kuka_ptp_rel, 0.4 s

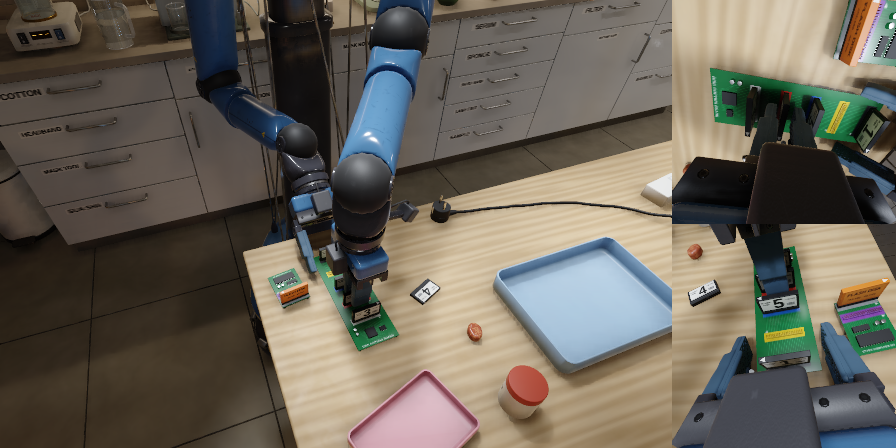R joints -14 -19 117 -17 -45 21, 491 -164 880, 82 -2 -57, -2 -100 0, 80. L joints -37 54 32 0 -86 -54, 579 -166 893, -1 0 -100, -100 2 1, 18. Torso joints 693. Camera 942 -363 1445, -65 29 -70, 41 91 0

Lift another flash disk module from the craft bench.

R: PTP_REL {A1 -0.02, A2 -0.03, A3 1.27, A4 0.33, A5 -1.17, A6 -0.48}
R: GRIP(84.1)
L: PTP_REL {A1 -0.02, A2 -0.68, A3 2.75, A4 -0.01, A5 -2.05, A6 0.02}
